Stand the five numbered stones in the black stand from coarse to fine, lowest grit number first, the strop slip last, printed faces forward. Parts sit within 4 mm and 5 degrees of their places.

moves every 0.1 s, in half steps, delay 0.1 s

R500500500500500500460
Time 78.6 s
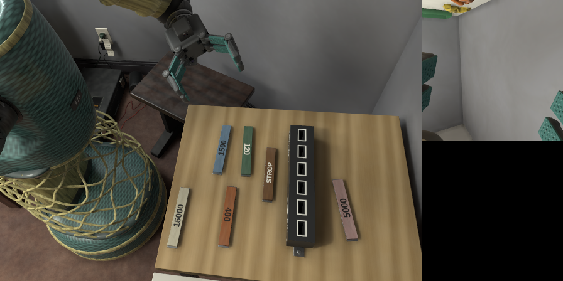C558 R490628364538507408590473535112e402544355

R509504505504492502460
R525510513512478504460
R540516519520462506464
R549522524528446508500
R551526527531434510500
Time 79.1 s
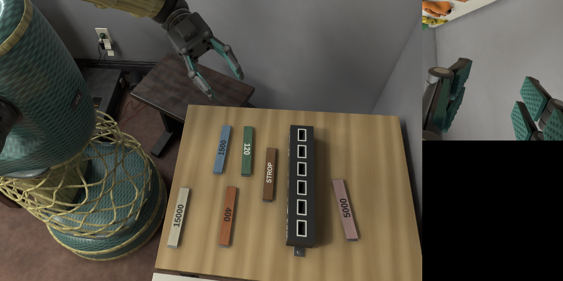C558 R497631367556517419582472550053e401544348

R548528528531430510500
R545528526530428507500
R538530522528428503500
R531532519526428502500e486574331
R524536515523430499500e484582344
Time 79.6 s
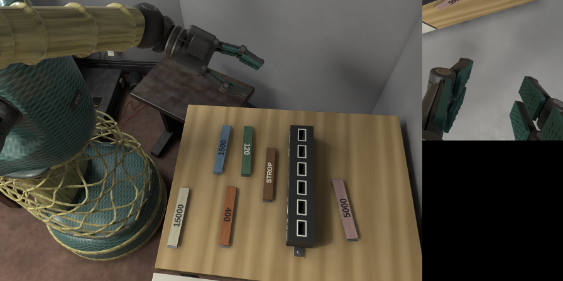C558 R508638373587536468546459579054e398553308

R517538511520432497500e489600347
R511540508518434496500e495624343
R507542504515432492500e498646347
R502542501513432489500e497660360
R498538499509442487500e497652387
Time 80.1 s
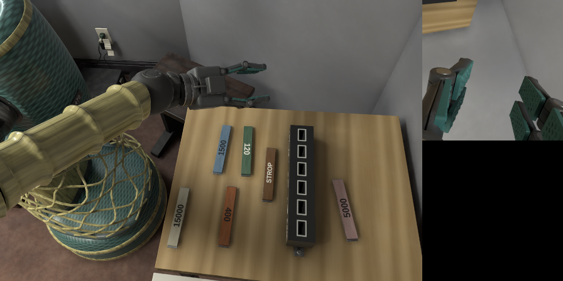C558 R513649376587533537487444582054e396582269

R496534498505452487500e499634418
R496530500503456486500e501622435
R496528498501458485500e504620446
R495532497500458484500
R496536495496458482500
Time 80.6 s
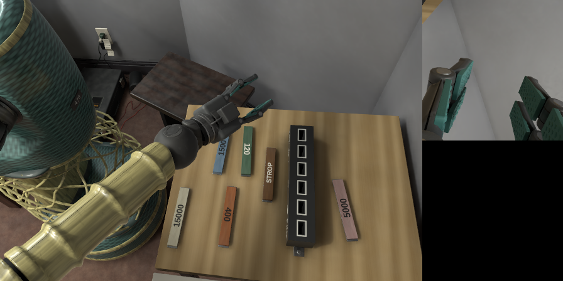C558 R512657376567521571447446566054e396615247

R496538495492458480500e512598477
R494540494489454478500e518568492
R490552493479446471500e524538502
R490570490469440465500e537510515
R489584487456442468500e544476528
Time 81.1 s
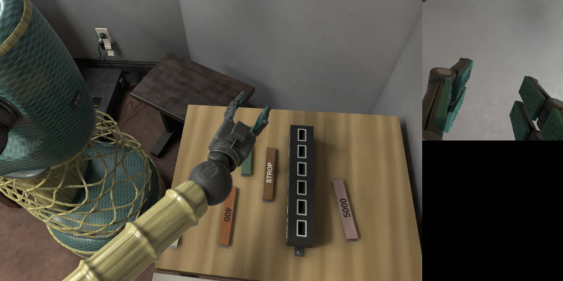C558 R511667374539520590417465544054e400636242

R487588486445450471500e544448537
R487582486445462480500e537436538
R489574487452474488500
R494556490464484495500
R497534494479492498500
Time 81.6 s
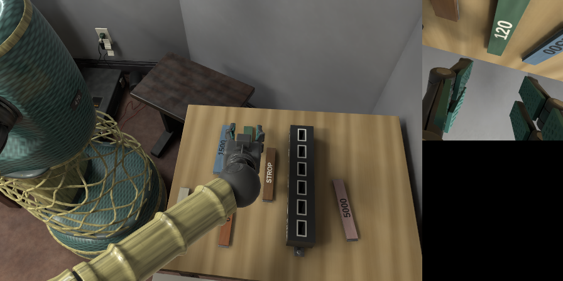C558 R507691370509556582401499512054e410626251

R497516496
R498504499496500500500
hold
hold
hold
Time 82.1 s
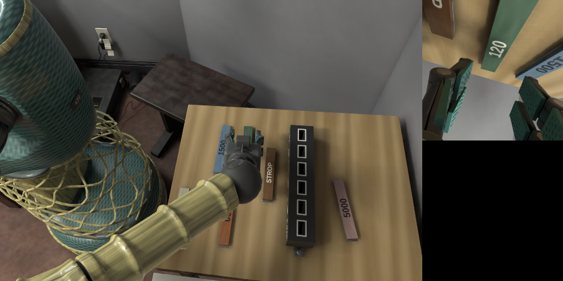C558 R507694369508562578400500509054e412621254

hold
R506516506
R510532512501500498500
R508536511
R504528505
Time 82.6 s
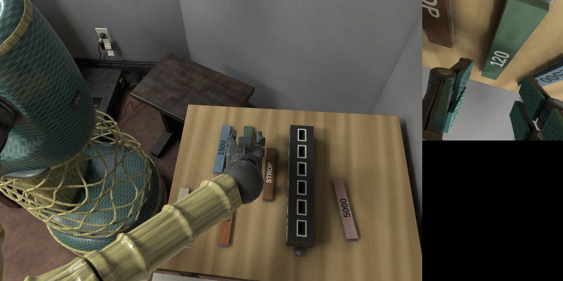C558 R508699371508561579400501509054e414623255

R501520503e505516498
R499510502
R500504500
hold
R499500502500500500460
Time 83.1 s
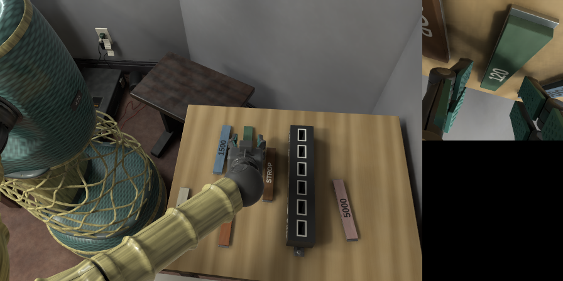C558 R509702371508561579400501510054e416626255

R499500502500500500460
R500500500500500500460
R500500500500500500470
hold
hold
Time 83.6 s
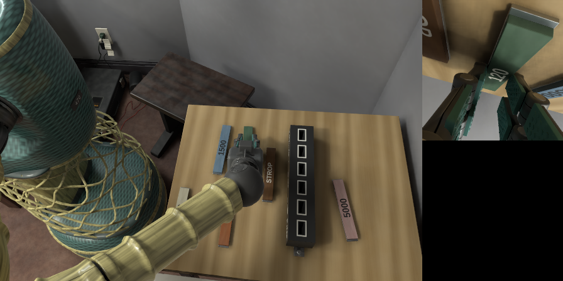C558 R509702371508561579400501509024e416626255

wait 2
R504480488
R509456475499500493500
R514432462496496473500
R519418456494494452500e439492465
R523414453488492437500e433492464
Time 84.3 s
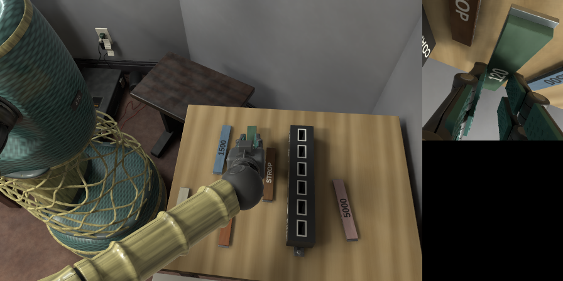C558 R511692365515561578401515508024e410623252

R523416453480490426500e434482471
R524418459469490422500e438460485
R524420463458492426500e446442499
R525428470452492436500e458416519
R525436475448492445500e469396538
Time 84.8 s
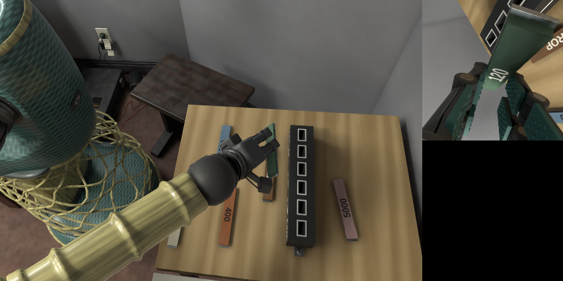C558 R517669353550559564433573486024e393615246

R527438478442492451500
R531436485436492459500
R536444496433492469500e502354607
R540462514434490479500e521368622
R540486531437490487500e542396625
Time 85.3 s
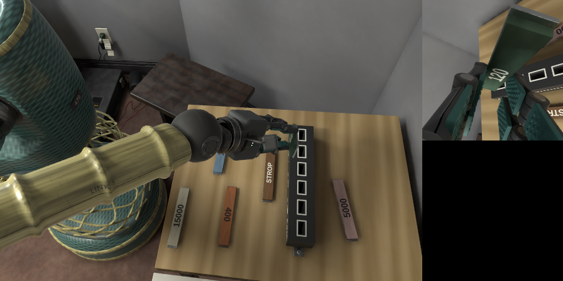C558 R525655349568563538465574442024e389584264

R536512547434488492500e564440605
R532532558433484498500e579458608
R528552567433482507500e587458630
R524566574434480513500e592466642
R519570571450484514500
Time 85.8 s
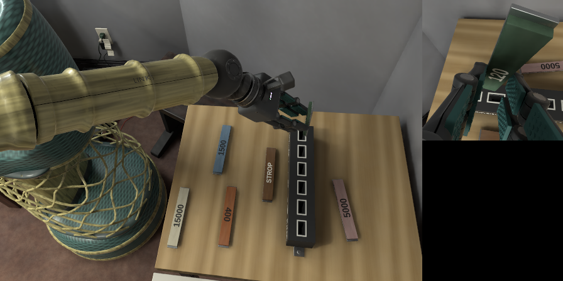C558 R534659361568573507480527406024e406566294

R514566559471488512500
R508552540487494507500
R505534525
R500514513
R498504504
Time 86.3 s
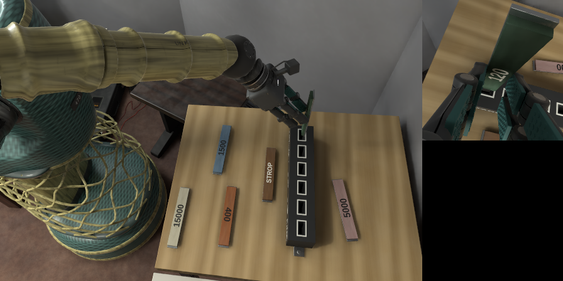C558 R537675376561579493488500401024e422565317

R500500500500500500500
R500500500
hold
R500500500
R500506500498500499500
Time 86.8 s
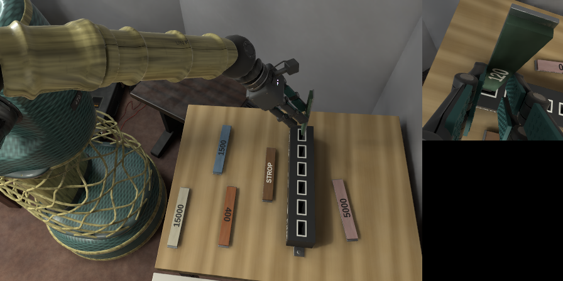C558 R537676376561579493488500401024e423565317

R500516500e509508500
R499526502
R500530500
R500532500
R500532500
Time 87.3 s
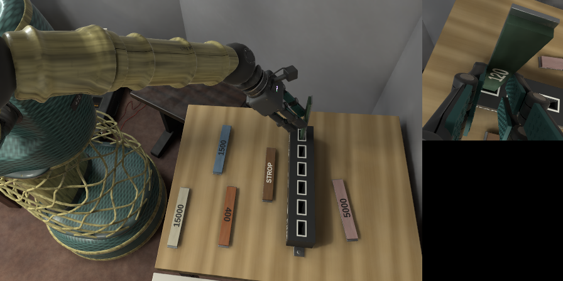C558 R537682376561579492488500401024e425567318

R500534500
R499528502
R499520502
hold
R498502499
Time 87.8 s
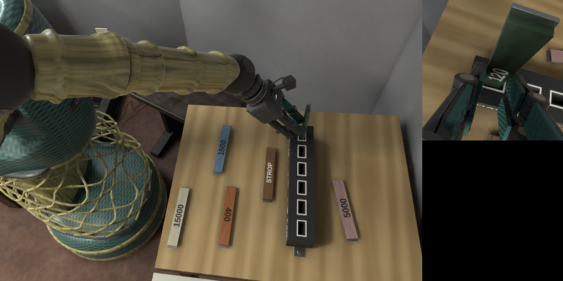C558 R538689376561579492488500401024e429569320

hold
hold
R500500500499500502512
hold
R500500500500500500500
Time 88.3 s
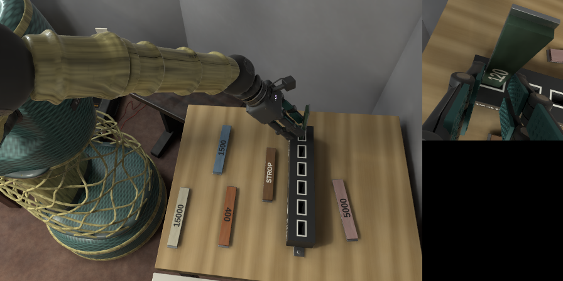C558 R537689376561579492488500401036e429569320

hold
R496492500
R488478498e484490487
R475462491505502498500e466482470
R463448476515508492500e443478445
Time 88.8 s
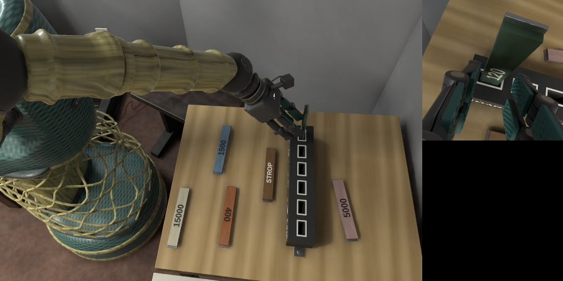C558 R536686376561579492488500401036e427568319

R456444463529514488500e426478426
R456452454543516487500e421494401
R458460451552518487500e422510388
R459470444563520493500e415514391
R459478444567520497500e416524394
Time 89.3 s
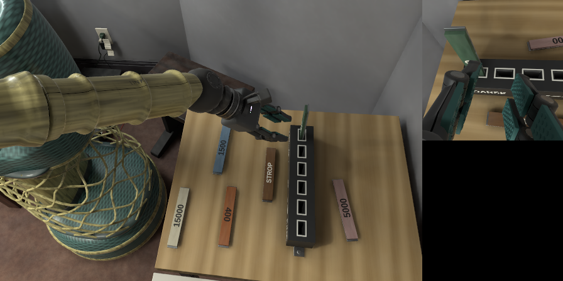C558 R524673364570571510475537410036e408565297

R471486464546512499500e447536413
R491498486518504500500e484542437
R502502501e504542454
Re506544458
R499498502500500500500e506548455
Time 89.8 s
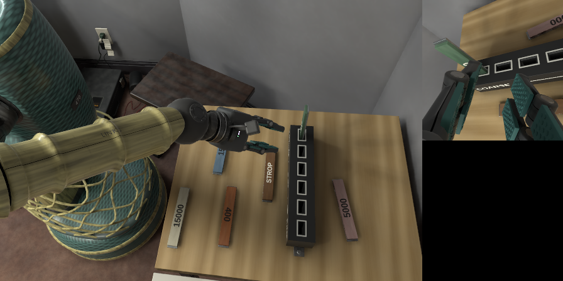C558 R520671358571566524470560426036e397575276

R497502494508502502518e499556447
R483500473536508510500
R465500454561512517500e434582403
R465502452563512522500e437604401
R472508460555508525500e450612412
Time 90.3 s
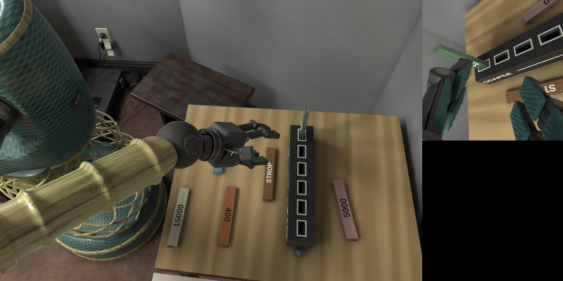C558 R514670351568562539459576449054e390591258

R477510467548508528500e458612426
R471514464547508534500e461618434
R468520458550508542500e464616444
R467530455547508552500e470596459
R465536454544510562500e479566475
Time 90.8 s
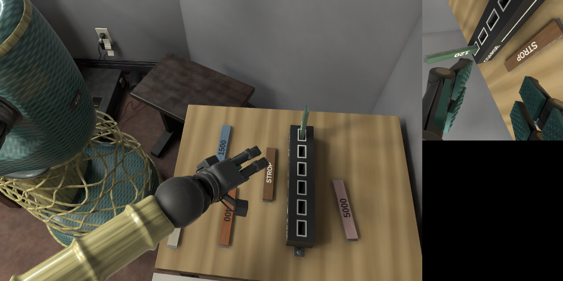C558 R507675339552559562431572490054e378621239

R463546455540510569500e491542486
R463556455532510572500e501526494
R466564457523510567500e512518499
R471562464513508557500e515512501
R476552476505504541500e512502502
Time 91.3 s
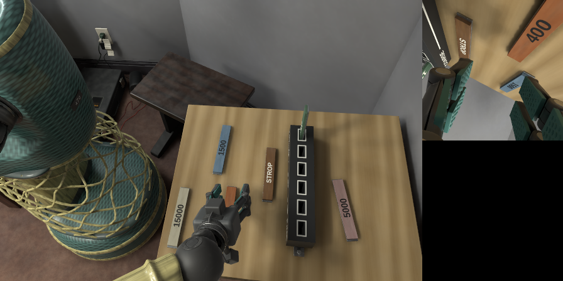C558 R497689327522560577403518514054e375633235

R483538484502502526500
R493520492500502513500
R496508498
hold
hold
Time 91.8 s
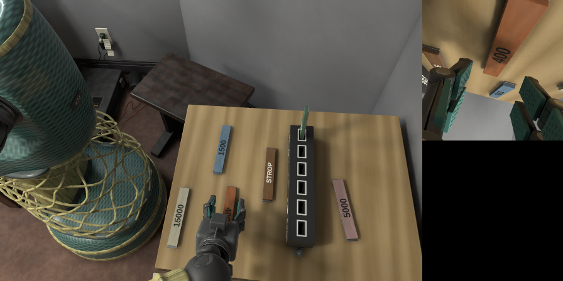C558 R494696324514562578401501516054e377634235

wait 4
R501498503
hold
hold
R499502502
R500512504
R503524506
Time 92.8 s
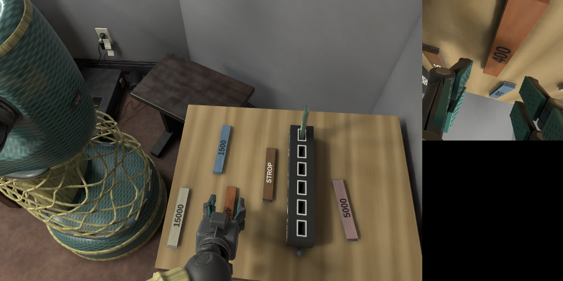C558 R494696324514562577401501516054e377634235

R503526506
R501524503
R499514502
R499508502
hold
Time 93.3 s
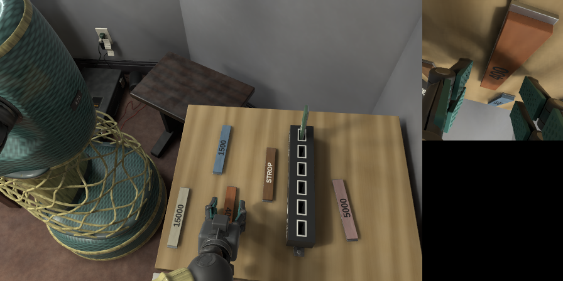C558 R495702325513562578401501516054e379635236

hold
R500500500500500500460
R500500500500500500460
R499500502500500500460
R499498502500500500467
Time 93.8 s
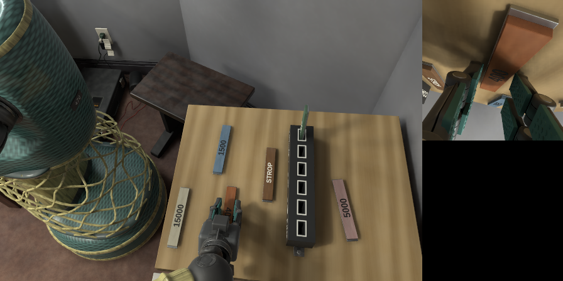C558 R495702325513562578401501516024e379635236

hold
hold
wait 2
R512486516
R527470530495496497500
R539458541480486487500e551456527
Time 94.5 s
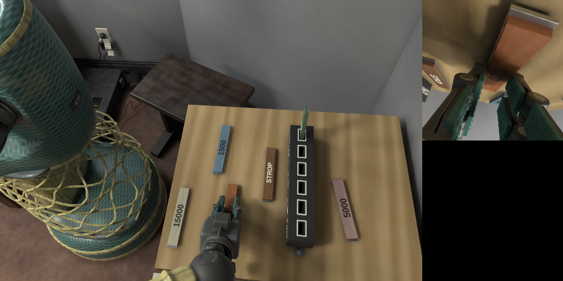C558 R496701327513562577401501516024e381634236

R547452548463476476500
R547452548451468465500
R544454546443462458500
R542456540439458456500e551398570
R541458538439454456500e546404572
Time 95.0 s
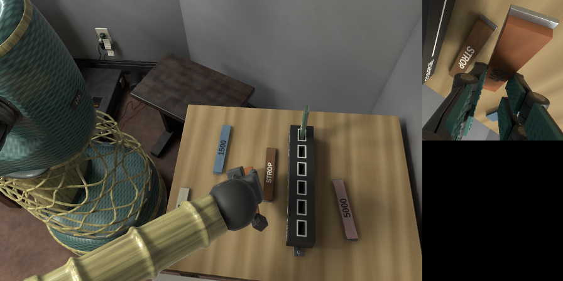C558 R508689339516584551406529482024e396614248

R541462538441452457500e539408575
R539464537441452457500e533412579
R541464538441450457500e528418579
R541462538442448460500e526422582
R544462541443448463500e526428584
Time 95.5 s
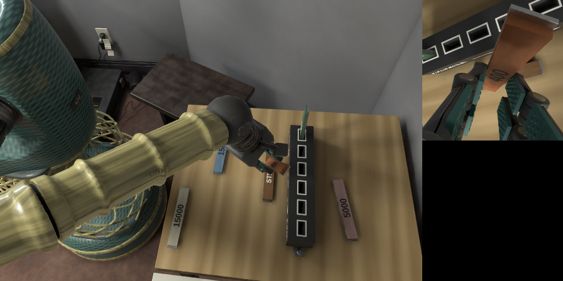C558 R520679349538592512442534426024e407590269

R548462546444448465500e527438585
R552468551448452470500e534450586
R554480552456460476500e537464579
R542500536472476485500
R526518519488490493500
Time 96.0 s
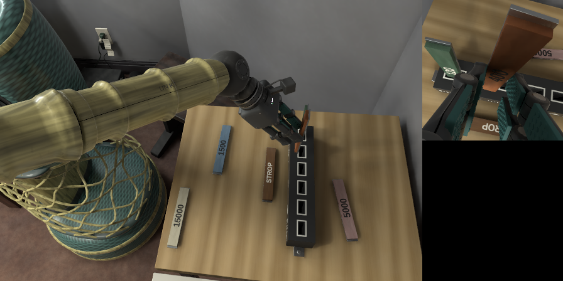C558 R533671362560580493485502401024e416575291

R512524507
R506524501
R502516501
hold
hold
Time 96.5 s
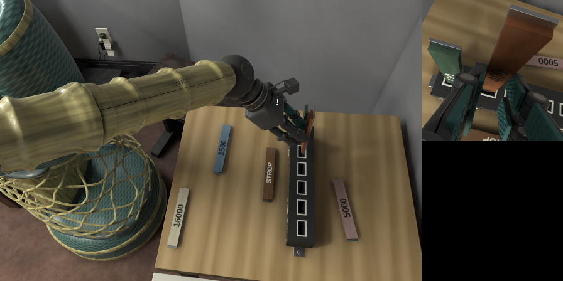C558 R536677364561579492487500401024e421576296

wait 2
R500502500501498498500
R499506502
R497512501
R500518500
R500524500e513514498
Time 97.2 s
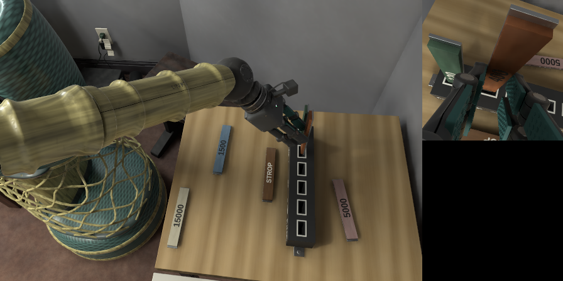C558 R536678364562578493488500401024e422576296

R500530500
R500536500
R499534502
R499526502
R499518502
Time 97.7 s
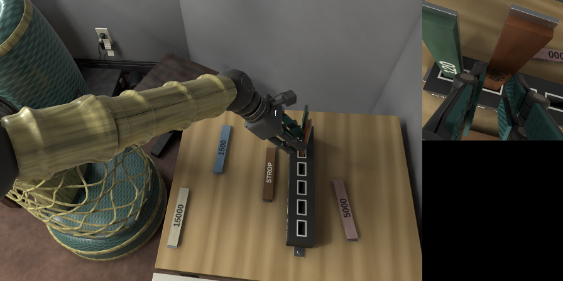C558 R536687363562578493488500401024e425580296

hold
hold
hold
R500500500500500500512
hold
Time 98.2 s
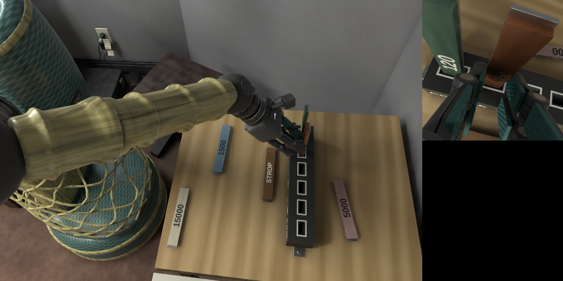C558 R536689364562578493488500401024e427581296

hold
hold
R489492503
R471480507
R453468511488496498500e473468508
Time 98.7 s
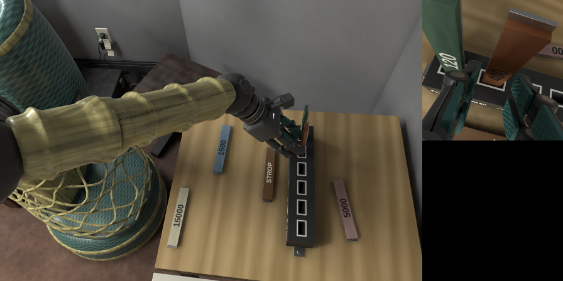C558 R534688364562578493488500401036e426580296

R441460514465488497500e471446541
R438462514444480502500
R440466511428478507500
R443472506421478517500e486426637
R445480505421480528500e492442638
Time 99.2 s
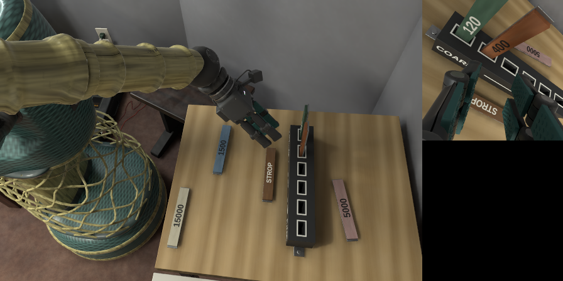C558 R519679367563571469504457410036e419565312

R447488501425484539518e498460631
R447494501431486549500e508478617
R451502503438486557500e519494596
R452514504445488566500e532510576
R456524506454490573500e545528556
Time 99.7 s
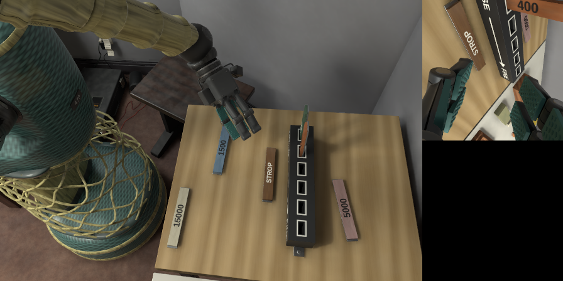C558 R504677367542563435544423455054e419555343

R460532511465492579500e555540536
R466540513475492582500e564550520
R470548518484490585500e571562506
R475552521493492580500e570566496
R481550524502494569500e565566494
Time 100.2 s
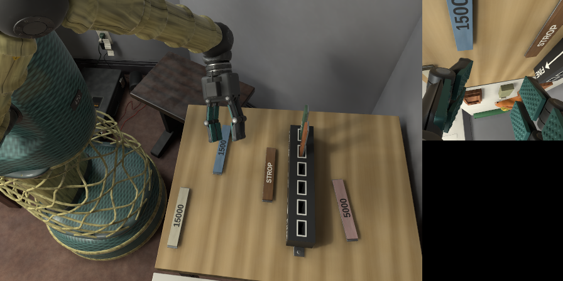C558 R495688371503561421592467478054e434566351

R483542523505494550500e551554493
R489532517505496530500
R493520512503498515500
hold
hold
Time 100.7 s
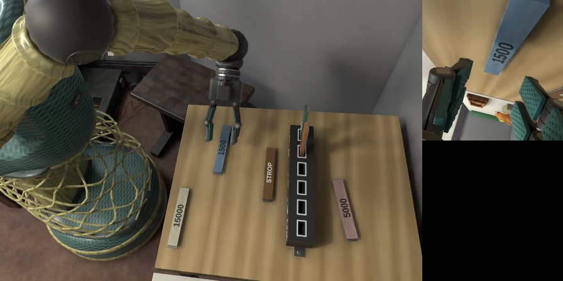C558 R492697375485562423598501482054e446578350

hold
hold
R498512495
R498524490
R498528492
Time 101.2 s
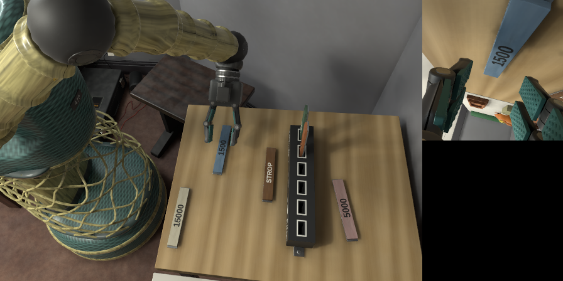C558 R491698375485562423598500482054e446579350

R500526496
R499518497
R500508500
R500502500e503506495
R500500500500500500460
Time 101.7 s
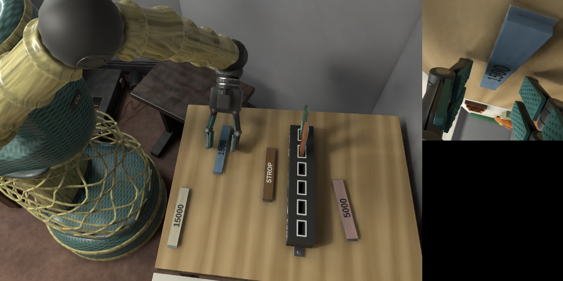C558 R491703374485562423598500482054e448582350

R500500500500502500460
R499500502500500500460
R499500502500500500460
R500500500500500500476
hold
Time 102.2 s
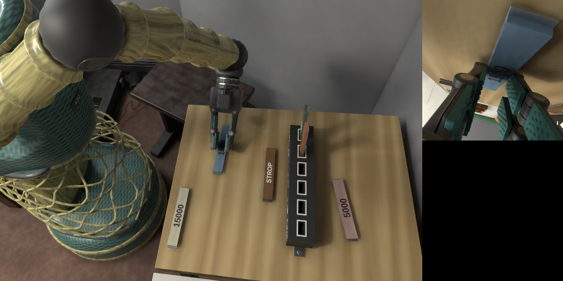C558 R491703374485562423598500481024e449582350

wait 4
R499500497
hold
hold
hold
R507480490
R516460479499502493500
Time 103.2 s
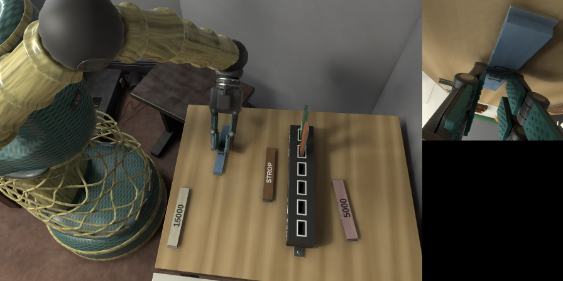C558 R491703373485562423598500481024e449582349

R523448474497504467500e462454491
R528444474494506440500e448440508
R529444479498508424500e438432514
R532448483506510417500e433434512
R532454483516510415500e433442498
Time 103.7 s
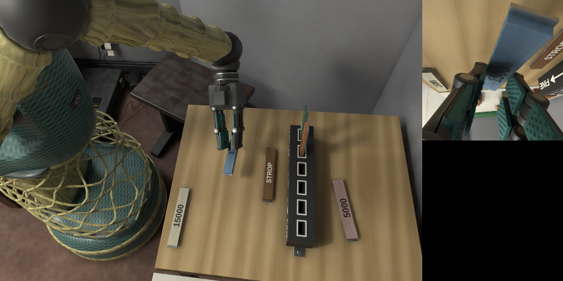C558 R498690367506562422590463477024e437569349

R533460486526510417500e435448481
R533464488540512421500e441458457
R535468489550512427500e447468433
R538472488560512434500e452482407
R541476488567514443500e459500381
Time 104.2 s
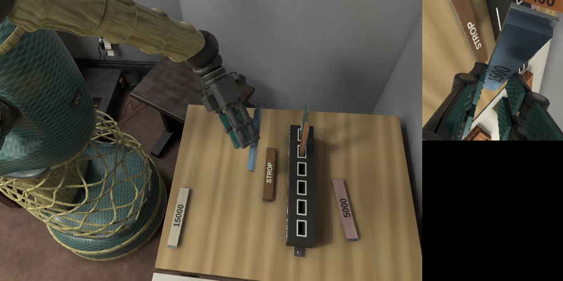C558 R507680363544563437539423450024e421556342

R545482488574518455500e469520359
R549486485580520465500e475540346
R554492479582522478500e482560343
R560500473579524488500e489574351
R563506468564520495500e502574386
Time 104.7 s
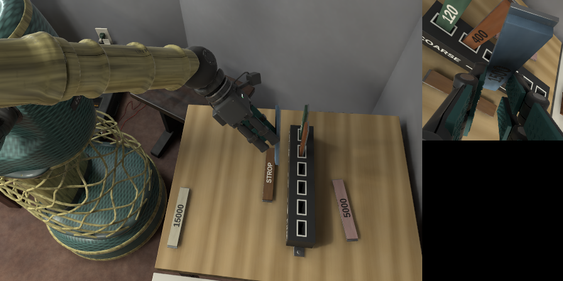C558 R520675359562574474500467406024e413563305

R561510467543514500500e509560423
R546508473521508502500e512540461
R531506480
R515504490
hold
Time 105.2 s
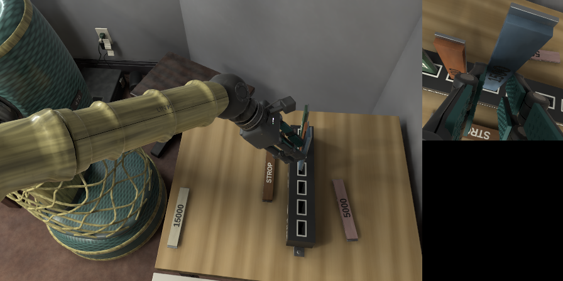C558 R533676351561579493488501401024e414576288

hold
hold
hold
R501502503
R503504504501500503500
R503510504
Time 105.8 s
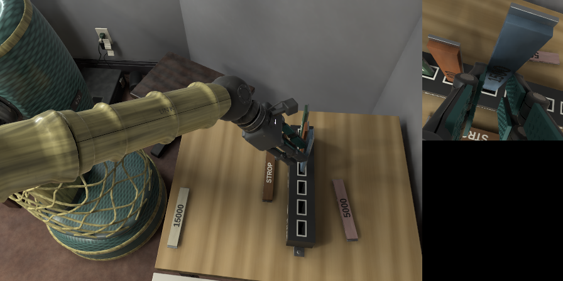C558 R534677351561579493488500401024e415577288

R502518501
R500526500
R500532500
R500534500
R499534502e516514500
